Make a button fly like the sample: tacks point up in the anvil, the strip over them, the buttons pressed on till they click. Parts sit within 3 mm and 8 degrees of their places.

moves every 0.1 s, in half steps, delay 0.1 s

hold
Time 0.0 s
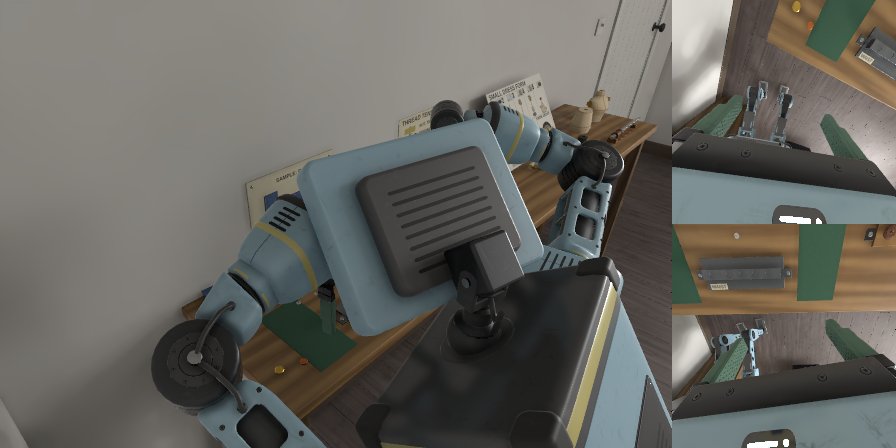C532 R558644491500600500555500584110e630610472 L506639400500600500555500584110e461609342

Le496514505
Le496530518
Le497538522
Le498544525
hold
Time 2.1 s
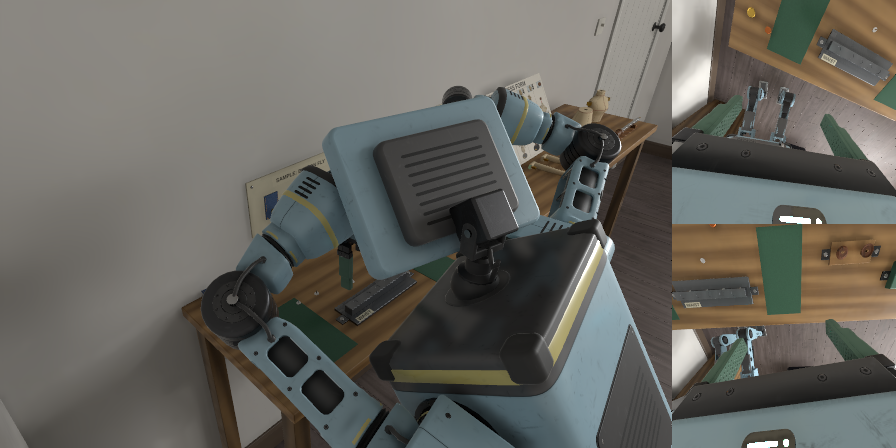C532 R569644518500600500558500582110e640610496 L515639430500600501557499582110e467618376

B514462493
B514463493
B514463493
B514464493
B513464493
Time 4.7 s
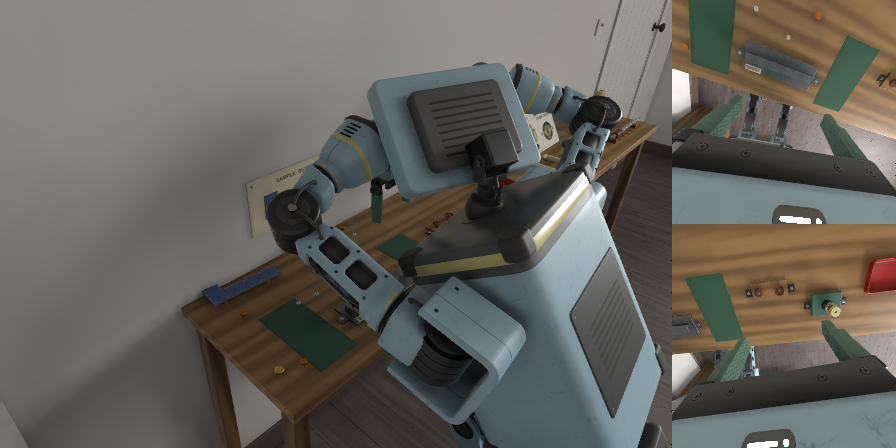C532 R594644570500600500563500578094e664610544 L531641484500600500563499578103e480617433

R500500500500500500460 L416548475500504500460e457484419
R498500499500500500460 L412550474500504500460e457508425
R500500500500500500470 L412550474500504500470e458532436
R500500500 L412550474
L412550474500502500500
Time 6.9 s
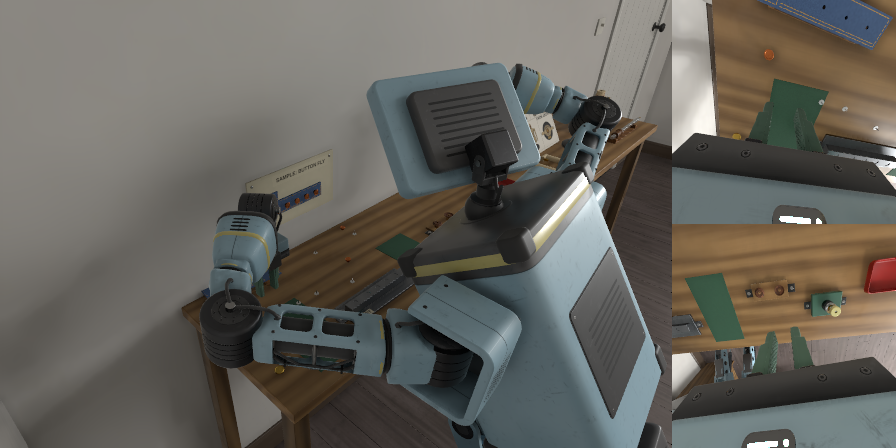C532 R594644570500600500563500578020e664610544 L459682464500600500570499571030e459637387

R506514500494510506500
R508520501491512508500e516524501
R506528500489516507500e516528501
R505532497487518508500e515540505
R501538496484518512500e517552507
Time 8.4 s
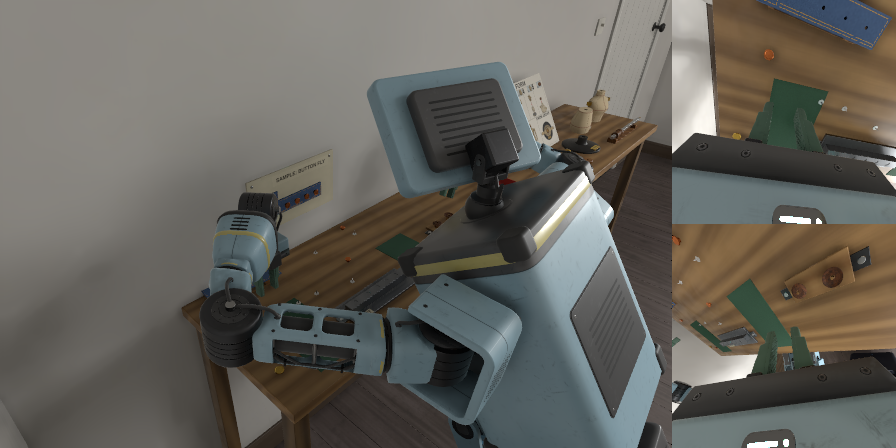C532 R578675560471587459582545536020e660654554 L459682464500600500570500571030e459637387

R407528451488494498500e410548524
R404520446493492496500e401538521
R402514439497488495500e396526517
R402508431502486494500e391512513
R408502426506486494500e388500508
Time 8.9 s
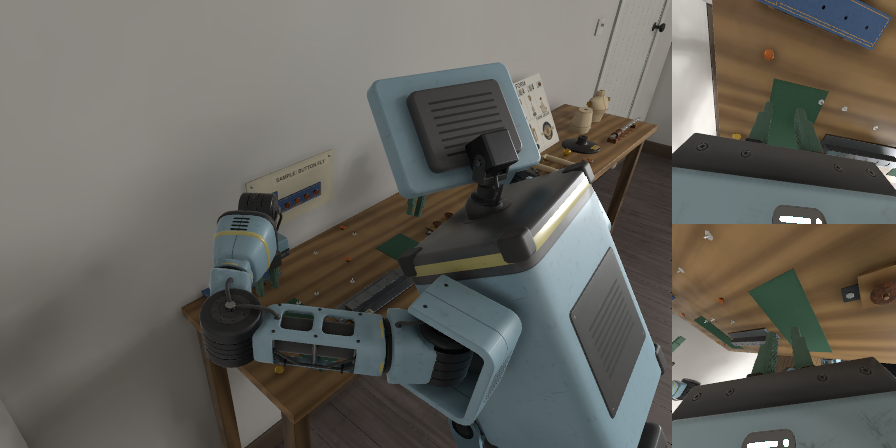C532 R552682546478583449581545538020e634666560 L459682464500600500570500571030e459637387

R415496424511486493500e390490502
R421494424515486492500e392478497
R428492424518486491500e394470491
R435490427521488492500e402462485
R446490432523490495500e413456483
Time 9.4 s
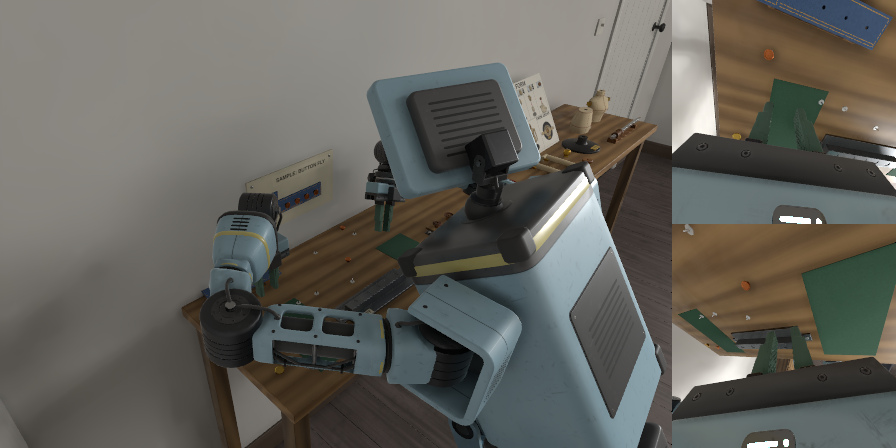C532 R528682525492590457578533554020e603662560 L459682464500600500570500571030e459637387

R453490437524490497500e419456478
R461492443524490497500e426458474
R466492449524492497500e435454473
R470494455524494497500e440452470
R476496463523496499500e450460471
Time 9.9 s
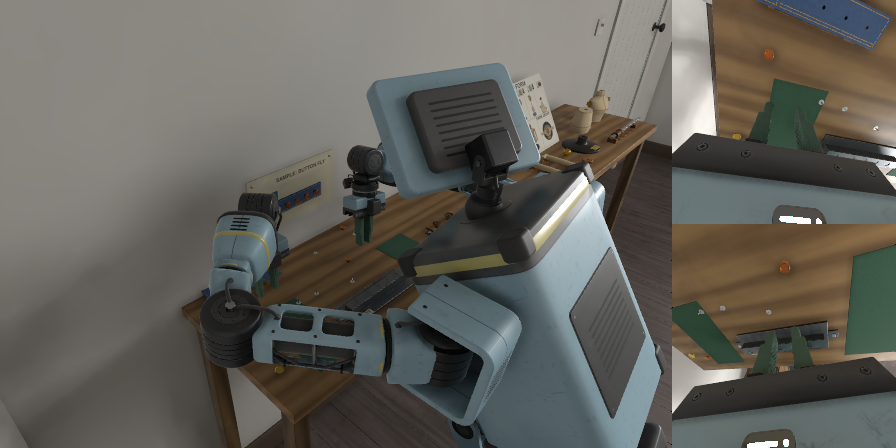C532 R516679508499598478573515567020e581650554 L459682464500600500570500571030e459637387

R482496471521496500500e460466474
R484496478516496501500e467470477
R489498482515498500500e476476482
R492498487510498501500e483480486
R494500492506498500500
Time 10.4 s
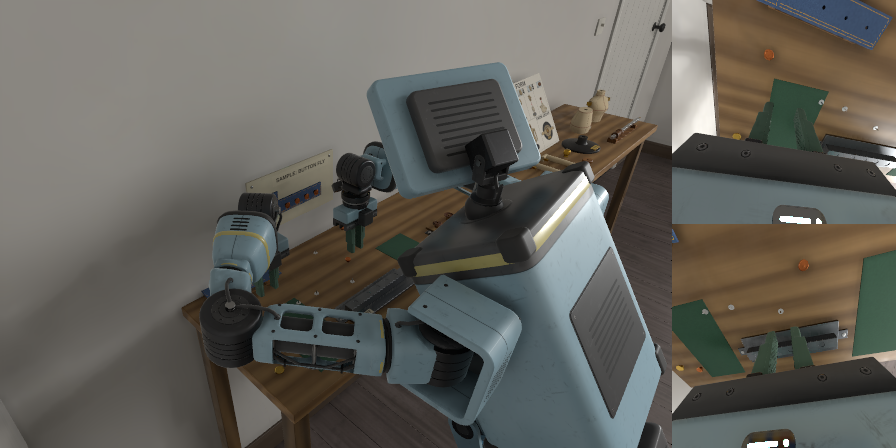C532 R511678500500600497571502571020e570641547 L459682464500600500570500571030e459637387

hold
hold
hold
hold
R500502500
R497510501
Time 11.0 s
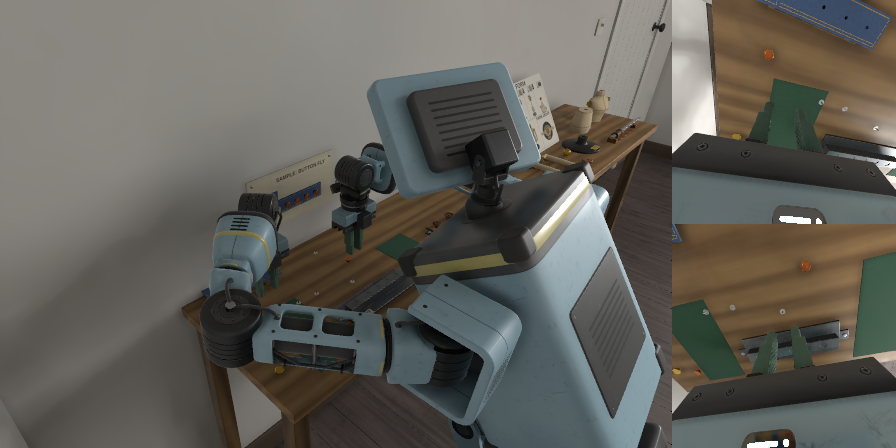C532 R510678499500600500570500571020e569639546 L459682464500600500570500571030e459637387

R494534504
R494560504501500503500
R497572503
R497568501500500500500
R499552502
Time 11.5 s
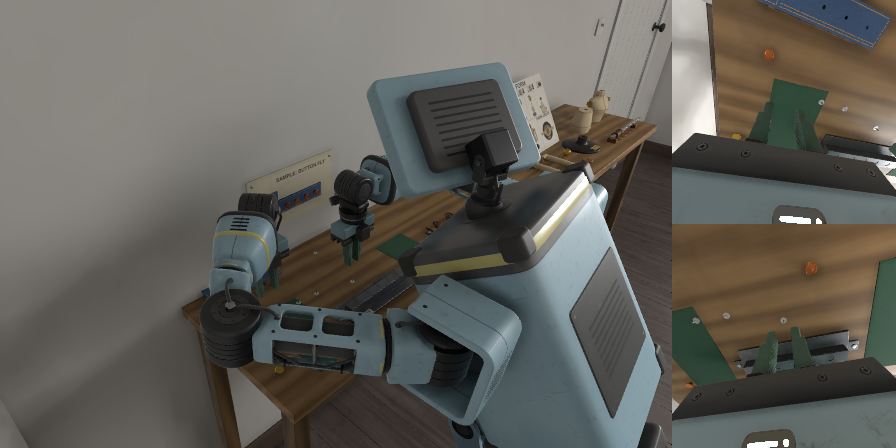C532 R509690499499600500570500571020e569646546 L459682464500600500570500571030e459637387

R500530500
R500514500
hold
R500500500
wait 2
R500502500
R498506499
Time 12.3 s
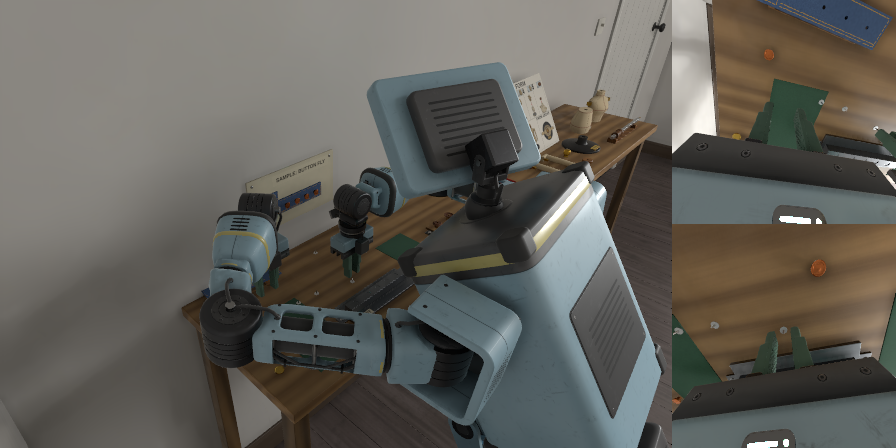C532 R509698500500600500570500571020e570650546 L459682464500600500570500571030e459637387

R496510501
R496510501
R498510499
R500512500
R500512500e500502500
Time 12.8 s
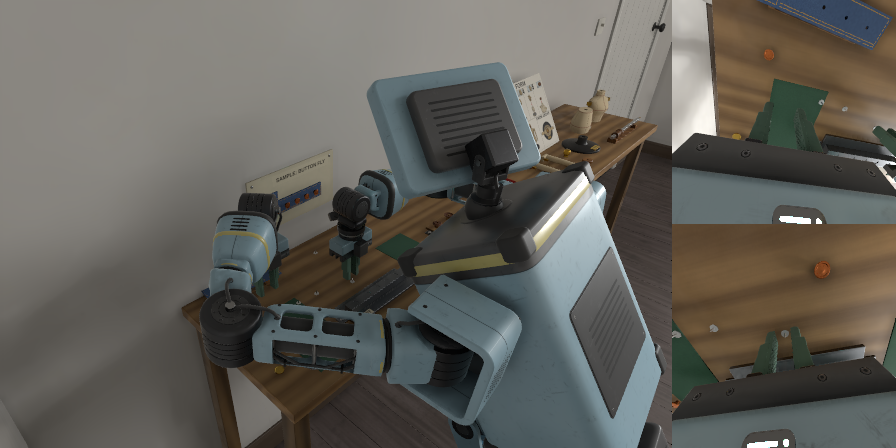C532 R508700500500600500570500571020e569651546 L459682464500600500570500571030e459637387

R500512500e503498503
R500510500
R500510500
R500512500
R500512500
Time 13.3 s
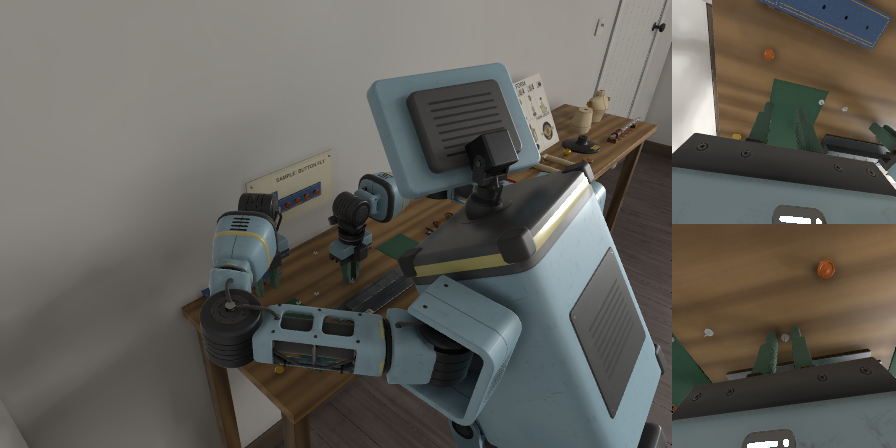C532 R508703500500600500570500571020e569652546 L459682464500600500570500571030e459637387

R500510500
R500500500
hold
hold
hold
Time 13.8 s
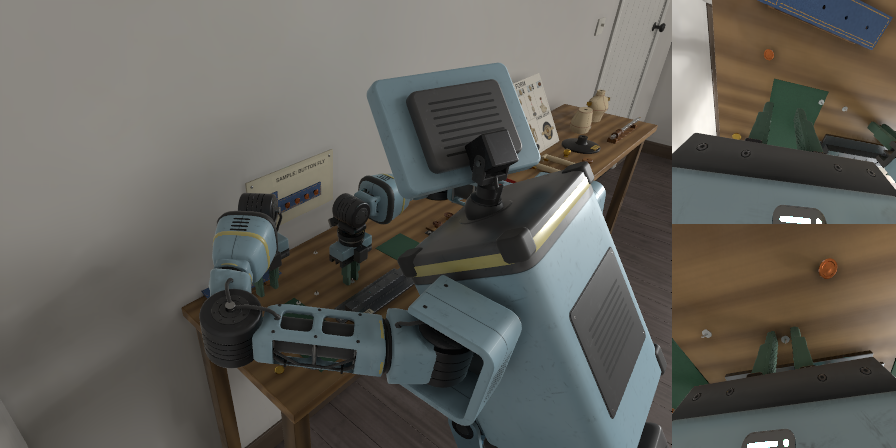C532 R508704500500600500570500571020e570653546 L459682464500600500570500571030e459637387

hold
hold
R499498502
R499496502500500500480
R499496502
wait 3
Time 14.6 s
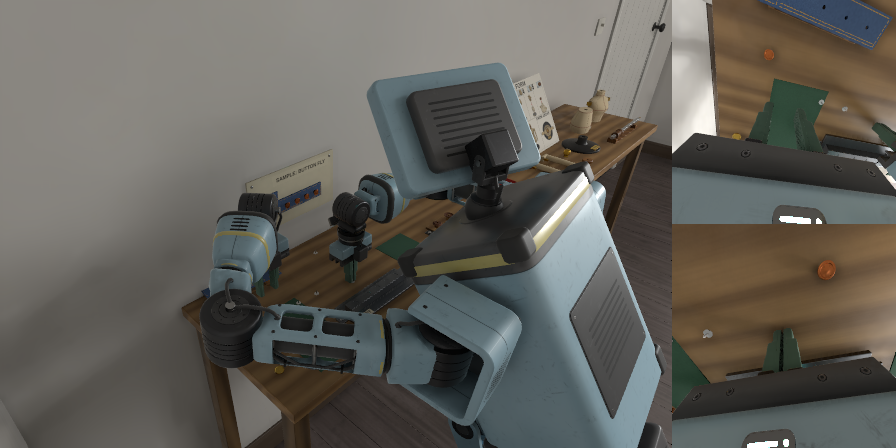C532 R508703500500600500570500571002e570652546 L459682464500600500570500571030e459637387

hold
R500486500
R503470499
R509450490
R521436481
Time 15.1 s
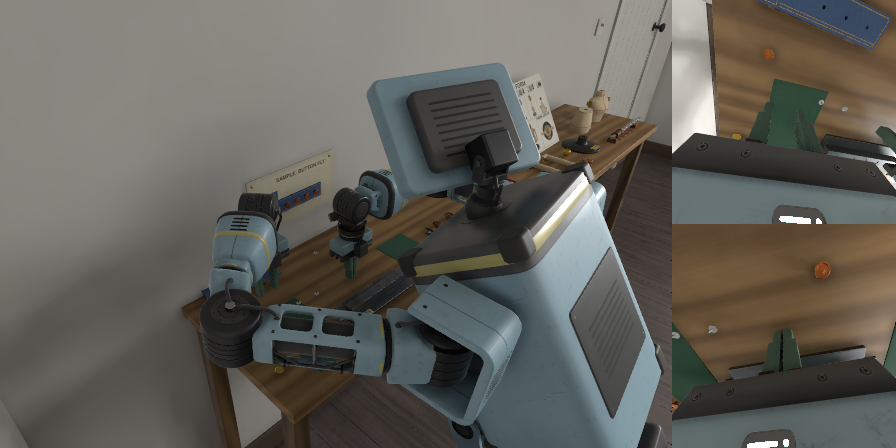C532 R508699500500600500570500571002e570651546 L459682464500600500570500571030e459637387

R540444467
R557466453e506480506
R563496449
R558520451
R537528470
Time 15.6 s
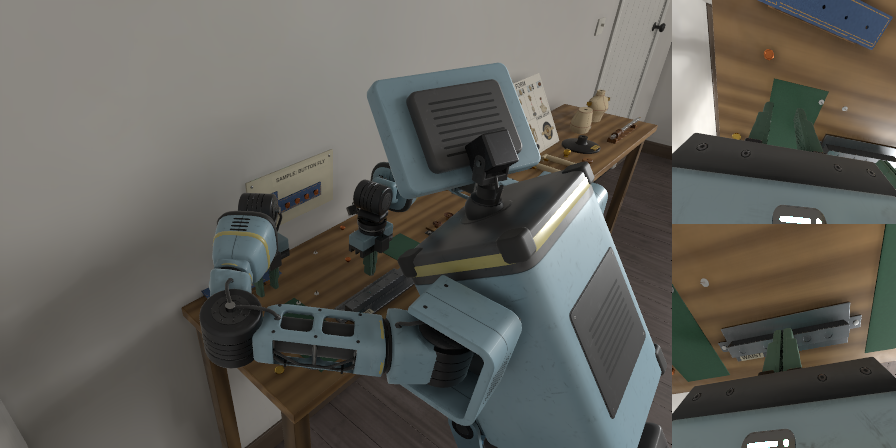C532 R522690489499600500570500571002e570645547 L460682464501600500570499571030e459637387

R514526488
R503516497
R501506498
hold
hold
hold
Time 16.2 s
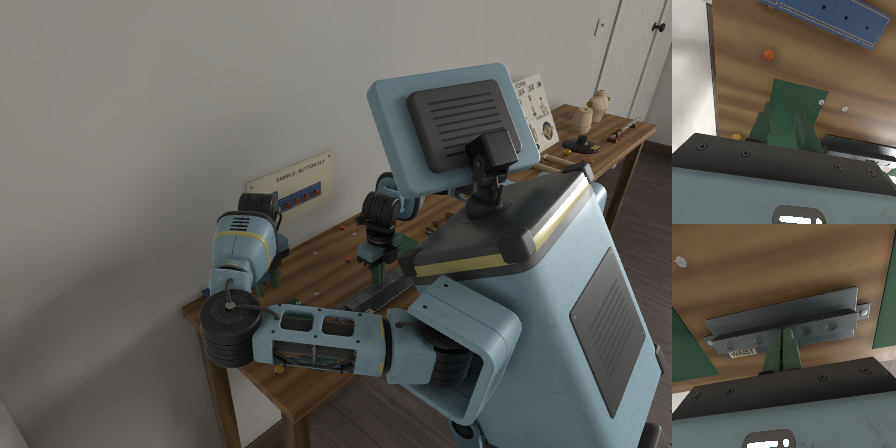C532 R525694486500600500570500571002e570649547 L459682464500600500570500571030e459637387

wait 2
R496502501
R492504499
R492504498
R496504499
R500506500
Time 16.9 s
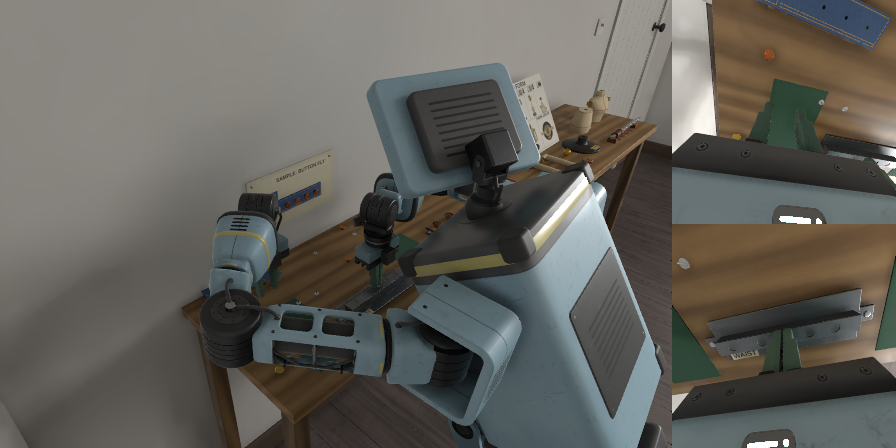C532 R523695485500600500570500571002e570649546 L459682464500600500570500571030e459637387

R502506501
R500506500
R500504500
R500502500
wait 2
R500502500500500500513
hold
